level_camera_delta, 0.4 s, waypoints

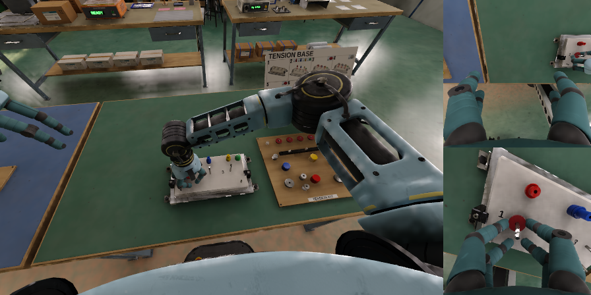R -106 517 233, 0 100 0, 86 0 51, 22, tips 19 -19 131, 19 20 131, -19 14 130, -19 -14 130. L -400 260 202, 0 100 0, 99 0 13, 112, tips 19 66 131, 19 -66 131, -19 -66 131, -19 66 131. Base. Camera 570, 0 82 58, 100 0 0

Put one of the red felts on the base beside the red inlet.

R500496500500502500513t500493500i500505500m500509501r500491501 L501500500500500500500 B500500500
